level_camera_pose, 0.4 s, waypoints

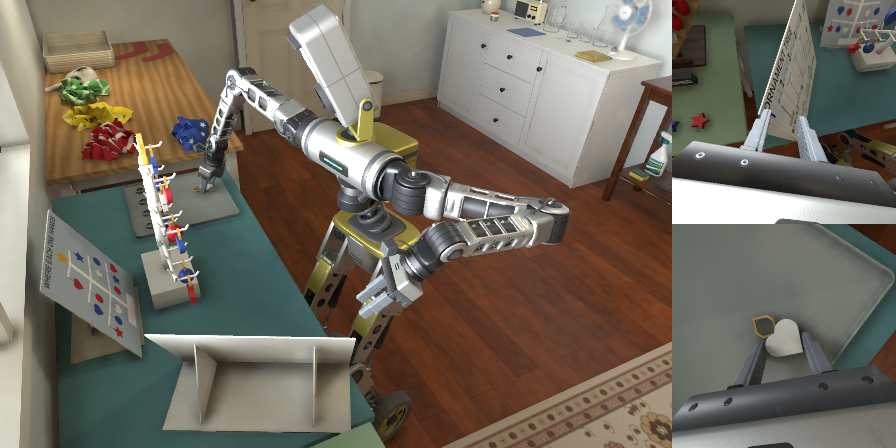R -474 1006 1650, -32 94 11, 33 0 94, 50. L 75 709 722, -69 72 -8, -6 5 100, 36. Base. Camera 1026, 1 58 82, 100 -2 0
R381751663468594511533500594050 L519677431431572492494505600036 B500500500

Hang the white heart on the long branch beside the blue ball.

R381750663468594511533500594040
